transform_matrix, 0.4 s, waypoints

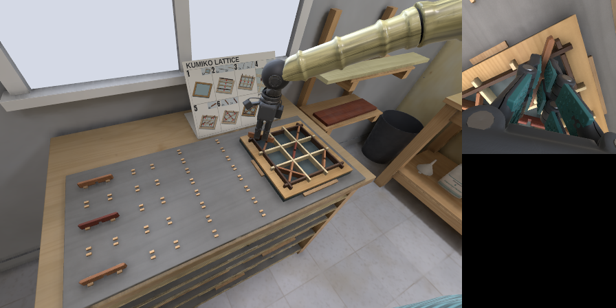R 687 -338 102, 0 1 -100, 64 -77 -1, 7. Base. Camera 268 131 621, 54 -43 -72, -55 -83 8
matrix: 0.766 0.642 0.000 0.687 0.642 -0.766 0.008 -0.338 0.005 -0.006 -1.000 0.102; gripper: 0.007
base: 0.000 0.000 0.000

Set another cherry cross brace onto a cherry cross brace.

matrix: 0.794 0.608 -0.001 0.683 0.608 -0.794 0.000 -0.373 -0.001 -0.001 -1.000 0.084; gripper: 0.000
